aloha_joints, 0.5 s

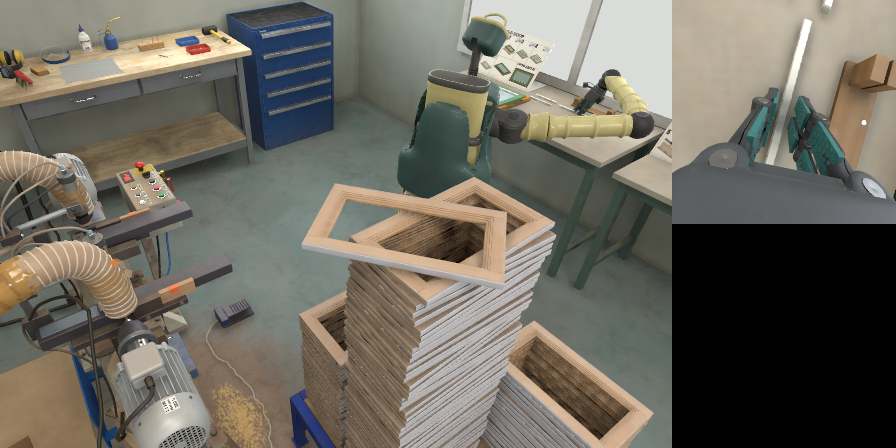R joints 110 71 75 100 113 74 -42, 738 -424 32, 15 39 -91, 92 -38 -1, 23. Torso joints 407. Base. Camera -2038 -637 1153, 66 43 -62, 55 -84 0
[1.926, 1.246, 1.302, 1.740, 1.979, 1.295, -0.728, 0.20, 0.407, 0.000, 0.000, 0.000]

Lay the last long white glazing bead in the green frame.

[1.934, 1.241, 1.305, 1.742, 1.983, 1.303, -0.718, 0.00, 0.407, 0.000, 0.000, 0.000]
